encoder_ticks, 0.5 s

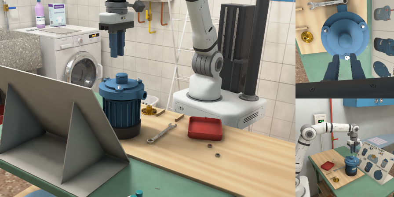R joints -4 21 78 0 82 82, 607 36 275, 0 1 -100, 98 19 0, 21. Torso joints 422. Base. Camera 1234 792 493, -67 -66 -35, -71 71 3
2007,2282,2930,2052,2980,2986,21,422,0,0,2048

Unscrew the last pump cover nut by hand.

2049,2306,2966,2047,2921,3587,21,422,0,0,2048
